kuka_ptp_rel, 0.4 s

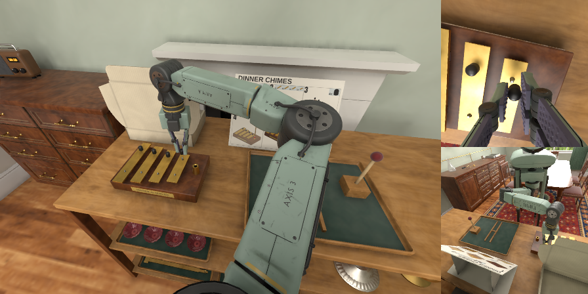R joints 43 108 -84 96 -72 94 61, 737 60 114, 0 0 -100, -12 -99 0, 15. Torso joints 593. Base. Camera 240 -11 531, 75 -10 -65, -13 -99 0

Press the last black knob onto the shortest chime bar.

PTP_REL {A1 -0.43, A2 -0.46, A3 -0.71, A4 0.27, A5 -0.54, A6 -0.66, A7 0.45}
GRIP(6.8)
